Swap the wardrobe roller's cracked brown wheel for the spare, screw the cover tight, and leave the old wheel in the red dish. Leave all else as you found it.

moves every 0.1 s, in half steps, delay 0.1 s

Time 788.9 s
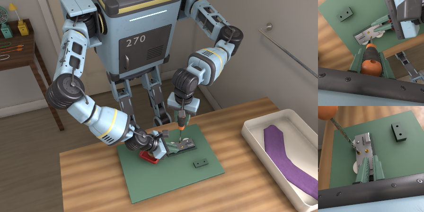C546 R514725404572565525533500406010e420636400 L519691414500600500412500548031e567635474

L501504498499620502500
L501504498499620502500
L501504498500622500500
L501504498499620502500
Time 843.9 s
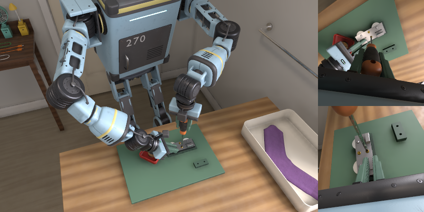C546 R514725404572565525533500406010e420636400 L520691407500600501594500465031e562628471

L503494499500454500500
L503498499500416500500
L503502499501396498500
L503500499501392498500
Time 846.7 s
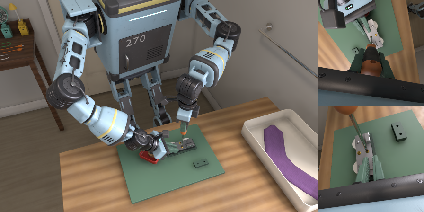C546 R514725405572565525532501405010e420636400 L521691408500600501551500586031e563629471

L499504497500574500500
L499504497500532500500
hold
hold
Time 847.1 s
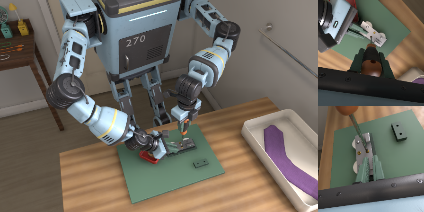C546 R514725405572565525532501405010e420636400 L521691407500600501574499567031e563629471

L500504500498526499500
L500504500498540499500
L501504498498532499500
hold
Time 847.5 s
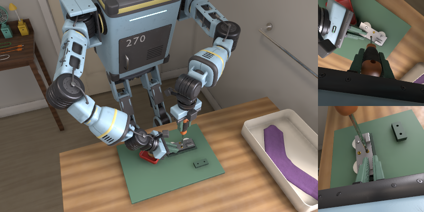C546 R514725405572565525532501405010e420636400 L521691407500600501583500556031e563629471

hold
hold
L500504500498524499500
L498504499498540499500
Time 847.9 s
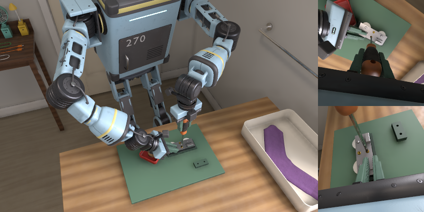C546 R514725405572565525532501405010e420636400 L521691407500600501585500553031e563629471

L499504497498532499500
hold
L501504498
hold
L501504498498512499500
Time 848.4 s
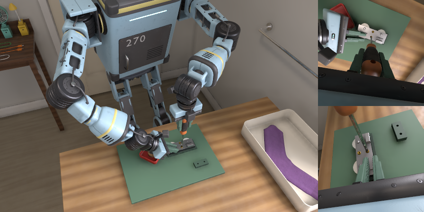C546 R514725405572565525532501405010e420636400 L521691407500600501591500541031e563628471

L501504498500526500500
L499504497498538499500
L498504499498530499500
L500504500498518499500
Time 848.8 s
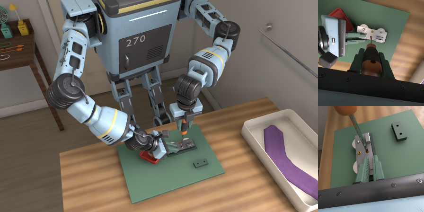C546 R514725405572565525532501405010e420636400 L520691407500600501596500527031e562628471

hold
L501504498
L501504498500510500500
L499504497498524499500
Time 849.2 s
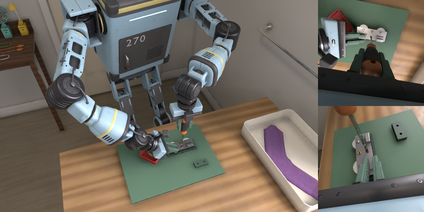C546 R514725405572565525532501405010e420636400 L521691407500600501597500525031e563628471

L498504499498538499500
L498504499498532499500
hold
L501504498
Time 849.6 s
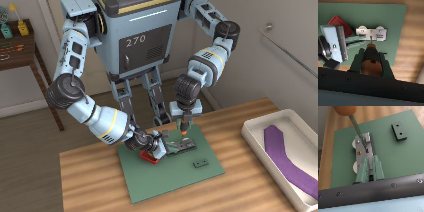C546 R514725405572565525532501405010e420636400 L520691407500600501599500511031e562628471

hold
hold
L501504498498494499500
L501502498498480499500
L501500498498482499500
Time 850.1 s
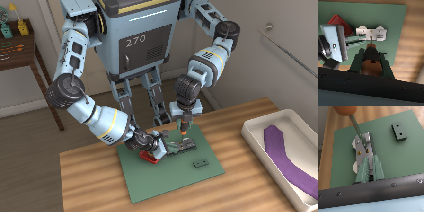C546 R514725404572565525533500406010e420636400 L520691407500600501599500515031e562628471

L500496500
L500490500
L501484498500500500500
hold
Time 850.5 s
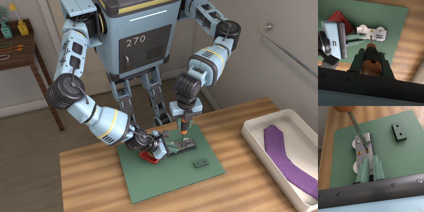C546 R514725404572565526533500406010e420636400 L521689407500600500598500521031e563627471

hold
hold
hold
R500500500498500499516 L500492500500486500500
R500498500 L500484500500468500500
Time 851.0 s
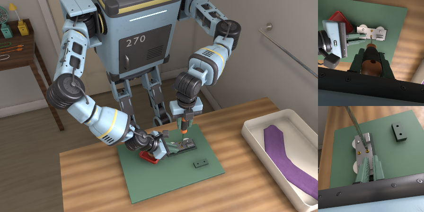C546 R514725404572565526533500406010e420636400 L521689407500600501598500521031e563627471

R497492501 L502472501500444500500
R492484499 L502464501500424500500
R485466496 L502456501501414498500
R475450492502500501524 L501456503500412500500
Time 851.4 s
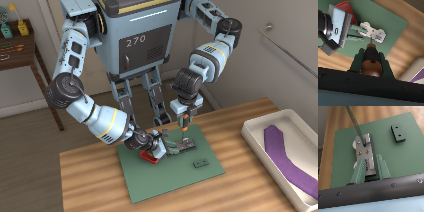C546 R514723404572565525533499406026e419634399 L521684407500600500582500557031e564625471

R464432487e466432494 L501464507502418505500
R454420487500502500500e455420498 L504476511503428512500
R459412495500506500500e451418503 L507494520506448527500
R471410512500510500500 L505510528508464538500
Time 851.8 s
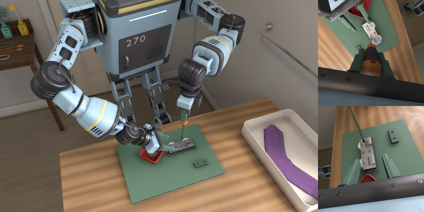C546 R505706401572565524532499405050e409616399 L521676409492600501531501595031e569623474

R495414537500518500500 L507522534506474546500
R515414556500526500500 L508520532506478548500
R525424567502530501500 L508522532506480548500
R531434565500530500500 L507520529504482545500
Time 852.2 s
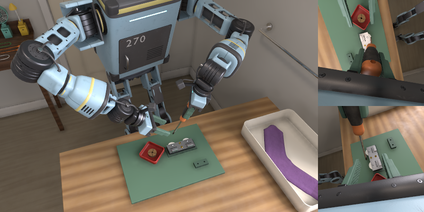C546 R505688410575565512516500401050e405601401 L523680416459591501511503599031e582635485

R533460551500522500500 L505516524503486534500
R534484532500514500500 L504510515503490523500
R529504514500508500500 L501504507502496512500
R522512505
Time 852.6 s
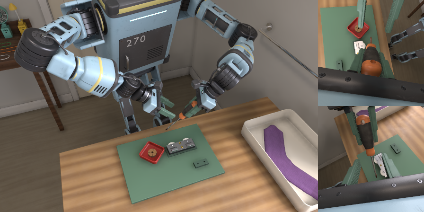C546 R512681420576565501501500400050e413598401 L524683420439579499500502600031e587643492

R513510501
hold
hold
hold
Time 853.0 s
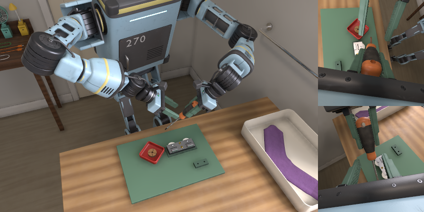C546 R514682420576565500501500400050e415600401 L524683420439579499501502600031e587643492

R512510498
R522520499502500501500
R532528501
R536528502
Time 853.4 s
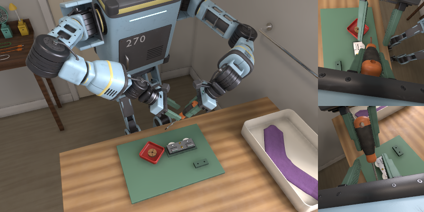C546 R519686420576565501501500400050e419603400 L524683420439579499501502600031e587643492

R527522503
R515512500500502500500
R507506499
hold
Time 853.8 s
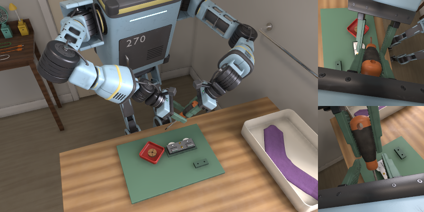C546 R523689420576565500500501400050e424606399 L524683420439579499501502600031e587643492

R500500500
R500498500500500500460
R500500500500500500460
R500500500500500500460
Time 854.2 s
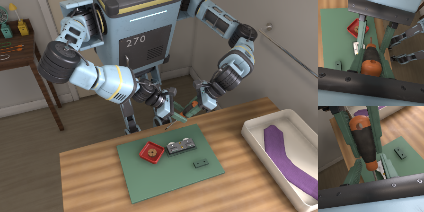C546 R523689420576565500500501400030e424606399 L524683420439579499501502600031e587643492

R500500500500500500470
hold
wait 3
L501500498500498500529
hold
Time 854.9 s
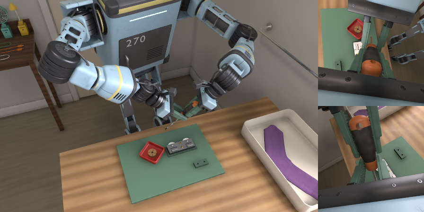C546 R523689420576565500500501400025e424606399 L524683420439579499501502600031e587643492

L500500500
hold
hold
hold
L504494500
